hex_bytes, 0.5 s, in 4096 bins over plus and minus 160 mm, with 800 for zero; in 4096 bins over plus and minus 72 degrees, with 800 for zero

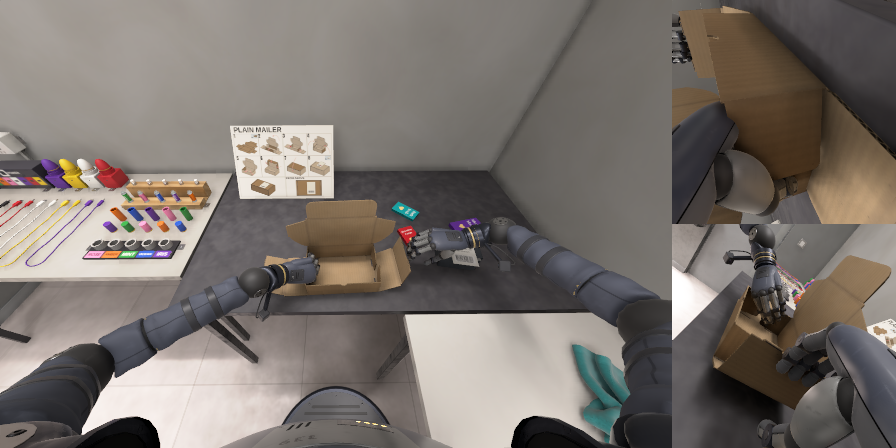R 255 578 378, -48 88 1, -88 -48 3, 48, tips 15 15 124, 21 78 125, 4 79 125, -12 79 122, -28 81 109. L -91 644 394, 4 64 77, -99 -5 9, 0, tips 11 -37 124, 21 -49 125, 5 -49 124, -12 -47 121, -27 -49 110. Base. Head 0 48. Camera 672, 0 74 67, 100 0 0

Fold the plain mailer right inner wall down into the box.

848BAD9BB6CA8047F79708088088097FF7F88008017DF8008007E4800800800800800800800800800800FFF800800800800800800800800800800800800800800800800800800800800
